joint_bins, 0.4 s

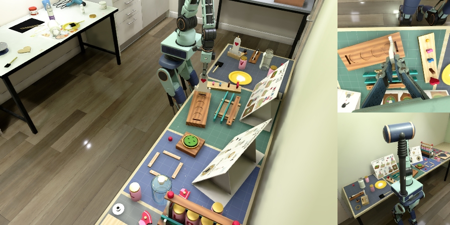R joints 22 13 -22 134 9 34 -66, 277 -226 201, 1 -1 -100, -26 97 -1, 8. Torso joints 384. Base. Camera 707 -1482 1141, -34 63 -70, 87 49 1

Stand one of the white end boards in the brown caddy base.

126 135 132 130 131 123 128 0 128 128 128 128
